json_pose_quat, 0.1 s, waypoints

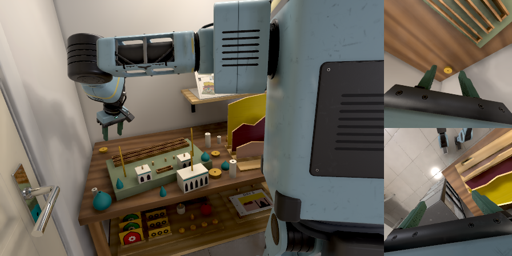R 341 -132 279, 0 0 -100, 0 100 0, 110. L 263 738 108, 18 29 -94, -83 55 1, 54. Base. Camera -545 272 513, 90 15 -41, 14 -99 -5
{"right": {"position": [0.341, -0.132, 0.279], "rotation": [0.000, 0.000, 1.000, 0.000], "gripper": 0.110}, "left": {"position": [0.263, 0.738, 0.108], "rotation": [0.151, -0.464, 0.869, 0.084], "gripper": 0.054}, "base": [0.000, 0.000, 0.000]}

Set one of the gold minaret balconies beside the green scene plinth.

{"right": {"position": [0.341, -0.132, 0.278]}, "left": {"position": [0.273, 0.758, 0.094], "rotation": [0.147, -0.502, 0.847, 0.091]}}
